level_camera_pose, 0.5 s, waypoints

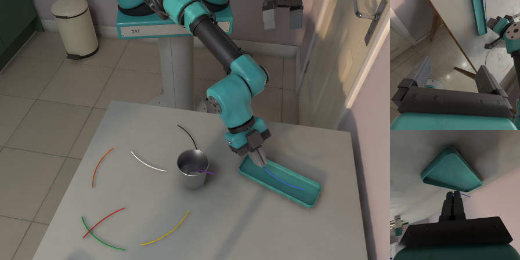R 160 704 490, 46 78 -43, 83 -21 51, 2. L 247 534 836, 6 79 -61, -82 -31 -48, 94. Camera 768, -1 77 64, 100 1 0
R540676373546578457583479551002 L562634459506579439418469452094

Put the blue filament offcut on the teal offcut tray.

R541676371546577456582482554000
